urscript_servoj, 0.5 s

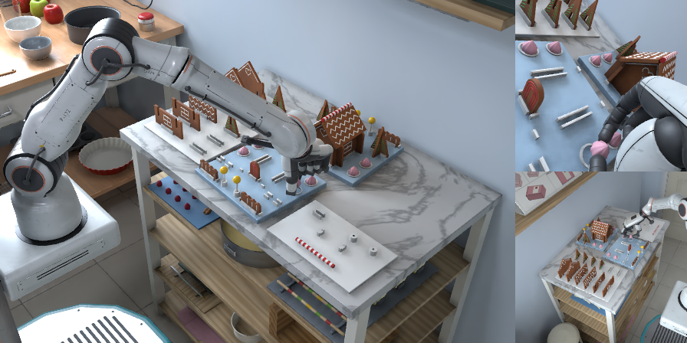R joints 44 30 93 31 63 -117, 594 -313 35, 3 1 -100, 88 47 3, 9, tips 25 44 154, 26 85 156, 9 63 92, -14 59 82, -31 58 74. Torso joints 466. Base. Camera -323 -1167 1031, 54 59 -61, 74 -67 1
servoj([0.7607, 0.5220, 1.6274, 0.5391, 1.0915, -2.0397])
rq_move(239)
set_thumb([0.025, 0.044, 0.154])
set_index([0.026, 0.085, 0.156])
set_middle([0.009, 0.063, 0.092])
set_ring([-0.014, 0.059, 0.082])
set_little([-0.031, 0.058, 0.074])
set_torso([0.466])
set_base([0.000, 0.000, 0.0000])

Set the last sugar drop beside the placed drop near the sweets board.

servoj([0.7625, 0.5336, 1.6307, 0.5561, 1.0857, -2.0542])
rq_move(255)
set_thumb([0.025, 0.048, 0.153])
set_index([0.026, 0.082, 0.155])
set_ring([-0.014, 0.060, 0.081])
set_little([-0.030, 0.058, 0.075])
set_base([0.000, 0.000, 0.0002])
